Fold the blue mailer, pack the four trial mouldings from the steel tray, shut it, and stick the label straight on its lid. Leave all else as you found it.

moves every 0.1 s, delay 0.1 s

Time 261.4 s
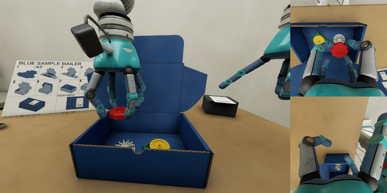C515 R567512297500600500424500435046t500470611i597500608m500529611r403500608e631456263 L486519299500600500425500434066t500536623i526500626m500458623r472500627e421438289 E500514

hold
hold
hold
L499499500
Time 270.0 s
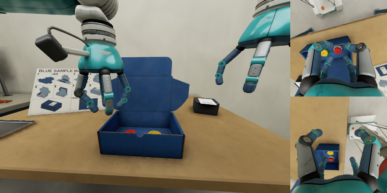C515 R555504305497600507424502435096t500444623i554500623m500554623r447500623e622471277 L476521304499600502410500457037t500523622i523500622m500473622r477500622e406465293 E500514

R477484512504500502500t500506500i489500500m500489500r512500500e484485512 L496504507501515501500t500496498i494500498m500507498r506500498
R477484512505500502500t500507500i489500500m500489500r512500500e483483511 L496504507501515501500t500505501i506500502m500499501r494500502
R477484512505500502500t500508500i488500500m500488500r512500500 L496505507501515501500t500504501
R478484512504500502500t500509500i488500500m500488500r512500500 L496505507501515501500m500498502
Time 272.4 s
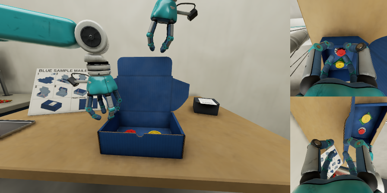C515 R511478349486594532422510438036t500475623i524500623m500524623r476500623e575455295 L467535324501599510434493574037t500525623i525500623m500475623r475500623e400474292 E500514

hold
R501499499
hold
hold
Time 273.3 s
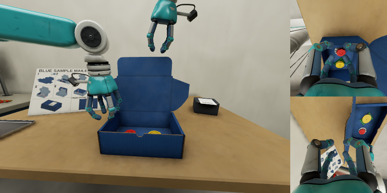C515 R511478349486593533422510438036t500475623i524500623m500524623r476500623e575455295 L467535324501599510433493574037t500525623i525500623m500475623r475500623e400473292 E500514

R501517494502500500500 L502515500500501500500
R500522496 L501520500
R498521498 L500520500
R497516498e503507501 L500517499
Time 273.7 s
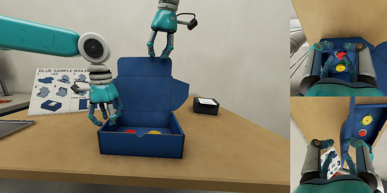C515 R511487348486593534422511438036t500475623i524500623m500524623r476500623e579460296 L468543324501599510434493575037t500525623i525500623m500475623r475500623e401478292 E500514

R497511499 L500512499
R499505499
L500500499
hold
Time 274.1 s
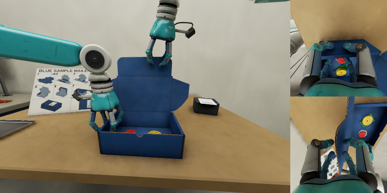C515 R510490348486593534422511438036t500475623i524500623m500524623r476500623e579461296 L468546324501599510434493575037t500525623i525500623m500475623r475500623e401480292 E500514

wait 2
Rt500504500i496500500m500496500r503500500 Lt500496500i496500500m500504500r503500500
Rr504500500 Li495500500m500505500r504500500
Rt500504500i495500500m500495500 Lt500495500i495500500m500505500r504500500
Rt500504500i495500500m500495500r504500500 Lt500496500i495500500m500505500r504500500
Rt500504500i495500500m500495500r504500500 Lt500496500i495500500m500505500r504500500
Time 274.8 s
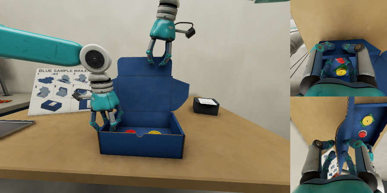C515 R510490348486593534422511438028t500479623i521500623m500521623r479500623e579461296 L468546324501599510434493575028t500520623i520500623m500479623r479500623e401480292 E500514

Rt500504500i495500500m500495500r504500500 L500499499t500495500i495500500m500505500r504500500
Rt500504500i495500500m500495500r504500500 Lt500501500i494500500m500505500r505500500
Rt500504500i495500500m500495500r504500500 Li494500500m500505500r505500500
Rt500504500i495500500m500495500r504500500 Li494500500m500505500r505500500
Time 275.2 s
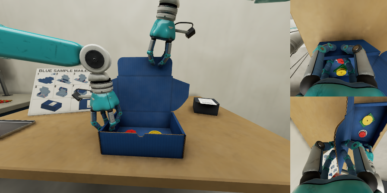C515 R510490348486593534422511438016t500485623i515500623m500515623r484500623e579461296 L468546324501599510434493575021t500519623i515500624m500485624r484500623e401480292 E500514

Rt500504500i495500500m500495500r504500500 Li499500499m500501500r505500500
Rt500504500i494500500m500494500r505500500 Li500500499r505500500
Rt500504500i494500499m500494499r505500500 Lt500493497i487500493m500511494r509500495
Rt500499500i499500499m500499499r505500500 Lt500481490i470500480m500529481r526500482
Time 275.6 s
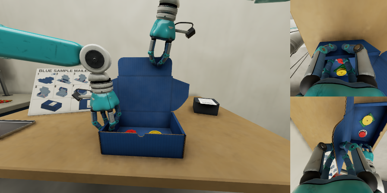C515 R510490348486593534422511438009t500488623i511500624m500511624r487500623e579461296 L468546324501599510434493575021t500520623i516500624m500485624r487500624e401480292 E500514

Rt500506497i490500495m500490495r508500496 Lt500472481i458500464m500539465r536500466
Rt500518488i473500481m500473481r524500482 Lt500474480i458500458m500539461r537500462
Rt500528478i462500464m500462464r536500466 Lt500475481r537500463
Rt500530475i460500459m500460458r538500461 Lt500476482m500539461
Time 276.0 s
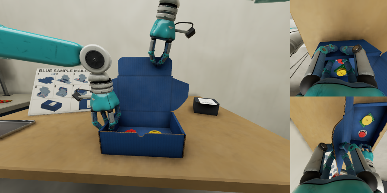C515 R510490348486593534422511438005t500490622i508500623m500509623r491500622e579461296 L468546324501599510434493575011t500513620i513500623m500489622r489500622e401480292 E500514

Rr537500463 Li458500459
hold
Rt500527477r535500464
hold
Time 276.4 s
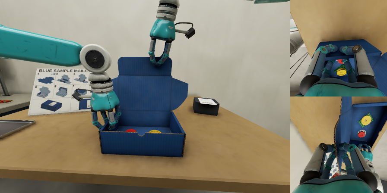C515 R510490347486593533423510437003t500492622i507500623m500508623r492500621e579461296 L468546324501599510434493575011t500513620i513500623m500489622r489500622e401480292 E500514

hold
hold
hold
hold
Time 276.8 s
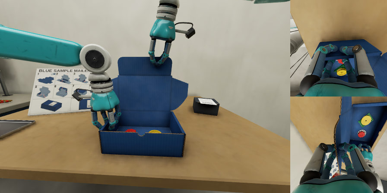C515 R510490347485593533423510437003t500492622i507500623m500508623r492500621e579461296 L468546324501599510434493575011t500513620i513500623m500489622r489500622e401480292 E500514

hold
hold
hold
R500498496507500499500
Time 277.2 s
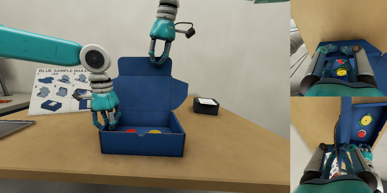C515 R510490347485593533423510437003t500492622i507500623m500508623r492500621e579461296 L468546324501599510434493575011t500513620i513500623m500489622r489500622e401480292 E500514

R500499492513499499500 Lt500477483i458499458r537499463
R500500490516499499500 Li458499458r537499463
R500501491516499499500 Li458499458r537499463
R500502491516499499500 Li458499458r537499463
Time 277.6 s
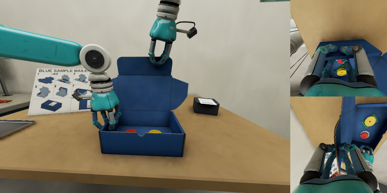C515 R510491345486586550424523439003t500492622i507500622m500508623r492500621e584462295 L468546324501599510434493575011t500513620i513500623m500489622r489500622e401480292 E500514

R500503491516499499500 Li458499458r537499463
R501504491516499498500 Li458499458r537498464
R500505492516499498500 Li458499458r537498464
R500506493515500498500 Li458498458r537498464
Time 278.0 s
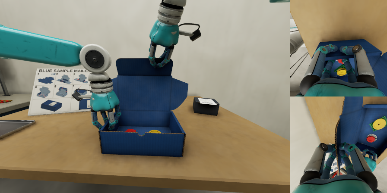C515 R510492342487575565426536443002t500492621i507500622m500507623r492500621e588463295 L468546324501599510434493575011t500513620i513500623m500489622r490500622e401480292 E500514

R500506493515499499500 Li458498458r536498464
R501508494515499498500 Lt500477484i458498458r536498464
R501509494515499498500 Li458498458r536498464
R500510495515500498500 Li458498458r536498464
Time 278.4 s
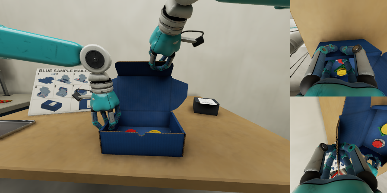C515 R510495340487560579427548452001t500492621i507500622m500507622r492500621e589466295 L468546324501600510434493575011t500513620i513500623m500489622r490500622e401480293 E500514

R500511496515500497500 Li458498458r536498464
R501512497514499497500t500526479m501462458 Li458498458r536498464
R501513497514499497500 Li458498457m500539460r536498464
R501514498514500497500 Li458498457r536498464
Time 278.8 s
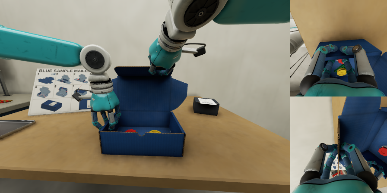C515 R510498338487541590429559463001t500493621i507500622m500507622r492500621e588470296 L468546324501599510434493575011t500513620i513500623m500489622r490500622e402480292 E500514

R501515499513501497500e493511503 Li458498457r536498464
R501516500513501496500 Li458498457r536498464e500498500
R502516502513500496500 Li458498457r536498464
R502516502512500496500 Li458498457r536497464
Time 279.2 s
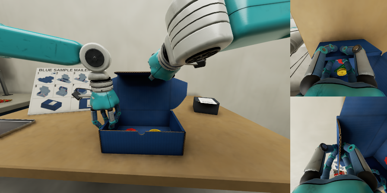C515 R510502338488520597430568477000t500493621i507500622m500507622r491500621e585474296 L468546324501599510434493574011t500513620i513500623m500489622r490500622e402480292 E500514

R501518502512501496500 Lt500477484i458498457r536497464
R501518504512501496500t500524480i462501459m501462458r536501463 Li458498457r536497464
R502519505512501496500 Li458498457r536497464
R502519505511502496500 Li458498457r536497464
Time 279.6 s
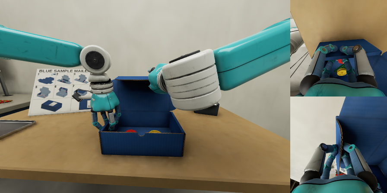C515 R510506340488499599432573493000t500493621i507500622m500507622r491500621e582480297 L468547324501599510434493575011t500513620i513500623m500489622r490500622e401480293 E500514

R502519506511502495500 Li458498456r536497464
R502519507511502495500 Li458498456r536497464
R502519507509502496500 Lt500478484i458498456r536497464
R502518506504501496500t500525478m500462458r537500463 Li458498456r536497464
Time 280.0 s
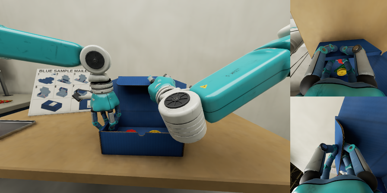C515 R510510343490475596434574512001t500494621i507500623m500507623r491500621e577487297 L468547325501599510434493575011t500513620i513500623m500489622r490500622e402480293 E500514

R502516505 Li458498456r536497464
R502516504 Li458498456r536497464
R502518503 Li458498456m500539459r536497464
R502519503 Li458497456r536497464
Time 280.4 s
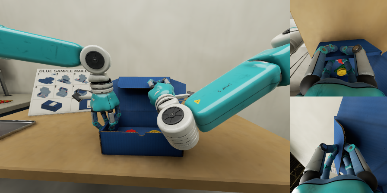C515 R510512346489472595434574514001t500493620i508500623m500508623r491500621e577488297 L468547325501599510434493575011t500513620i513500623m500489622r490500622e402480293 E500514

Lt500478485i458497456r536497465
R501508493489502498500 Li458497456r536497465
R501499486484502498500 Li458497456r536497465
R501495483482501498500 Li458497456r536497465
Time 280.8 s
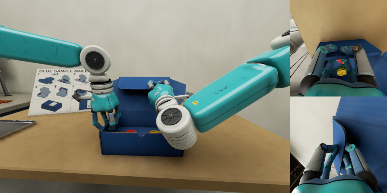C515 R510511344490479597434575509001t500494620i508500623m500508623r491500621e578486297 L468547324501599510434493575011t500513620i513500623m500489622r490500622e401480293 E500514

R501494485481500500500e509485500 Li458497456r536497465
R501493487482500501500e508484500 Li458497456r536497465
R501492487484500500500 Li458497456r536497465
R501492488486500501500 Li458497456r536497465
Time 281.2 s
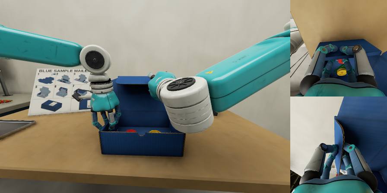C515 R510507339488497599432573494001t500493620i507500623m500507623r491500621e582480297 L468546324501599510434493575011t500513620i513500623m500489622r490500622e402480293 E500514

R501491489487500501500 Li458497455r536497465
R500491490486501501500i462500459m500462459 Li458497456r536497465
R500490491485501501500 Li458497456r536497465
R500490493486501501500 Lt500479486i458497455r536497465
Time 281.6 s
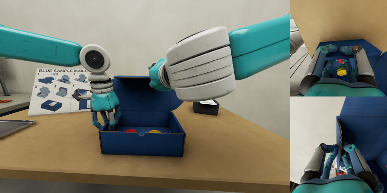C515 R510503334488514598430569482000t500494620i507500623m500507622r492500621e584476297 L468546324501599510434493575011t500513620i513500623m500489622r490500622e401480292 E500514

R500491494489500501500 Li458497455r536497465
R500493496493500501500m500463460 Li458497455r536497465
Li458497455r536496465
Li458497455r536496465
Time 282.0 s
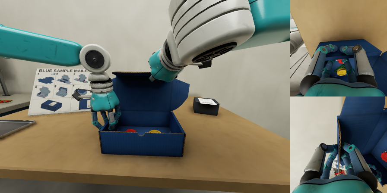C515 R510500333488527595429565473000t500494620i507500623m500507622r492500621e586473296 L468546324501599510434493575011t500513620i513500623m500489622r490500622e401480292 E500514

Li458497455r536496465
Rt500520485i469500472m500469473r530500474 Lt500484490i464498469m500533471r530498476
Rt500507496i487500493m500488493r512500493 Lt500494497i485498492m500513492r512499493
Rt500499500i501500500m500501500r499500500 Lt500501500i501500500m500499500r499500500
Rt500498500i502500500m500502500r498500500 Lt500502500i502500500m500498500r498500500
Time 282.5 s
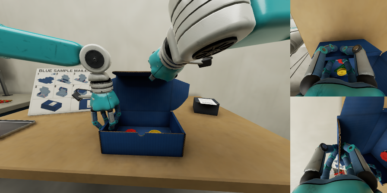C515 R510500333488527595429565473002t500492621i508500623m500508623r491500621e586473296 L468546324501599510434493575013t500514621i513500623m500488622r488500622e401480292 E500514

Rt500497499i503500499m500503499r496500500 Lt500503500i503500500m500497500r497500500
Rt500497499i503500499m500503499r496500499 Lt500504500i504500500m500496500r497500500
Rt500485501i516500500m500516500r485500501 Lt500510501i511500499m500488500r488500500
Rt500482502i519500500m500518500r485500502 Lt500512502i511500499m500487500r486500500
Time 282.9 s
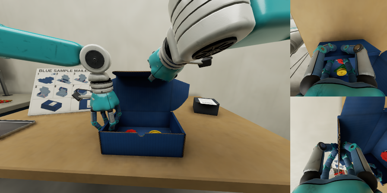C515 R510500333488527595429565473009t500489620i511500623m500511622r488500621e586473296 L468546324501599510434493575021t500518621i517500623m500484623r485500622e401480292 E500514

R500499499t500486502i514500500m500513501r489500502 Lt500507502i507500500m500491501r491500501
Rt500496501i506500500m500505500 Lt500500501m500497501
hold
Ri499500500 Lt500498500m500501500
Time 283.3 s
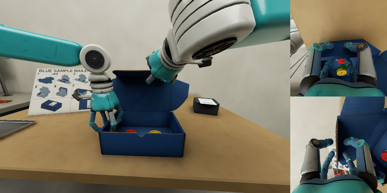C515 R510500333488527595429565473038t500474623i526500623m500525623r475500623e586473296 L468546324501599510434493575038t500526623i525500623m500474623r475500623e401480292 E500514

hold
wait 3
R500498497
R501495488
R503492477
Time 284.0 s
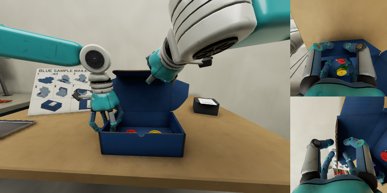C515 R510500331488527595429565473037t500475623i525500623m500525623r475500623e586473296 L468546324501599510434493575036t500525623i525500623m500475623r475500623e401480292 E500514

R503490472
R503491473
R502494483
R501497494
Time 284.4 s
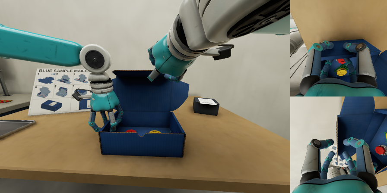C515 R511497321488527595429565472037t500475623i525500623m500525623r475500623e584472297 L468546324501599510434493575036t500525623i525500623m500475623r475500623e402480292 E500514

hold
hold
R506500501498500502500t500495500i505500500m500505500r495500500 L499490499t500505500i504500500m500495500r495500500
R513502504494499504500 L498480500500500499500
R521503507490498507500 L496469501501500497500i504500500r496500500
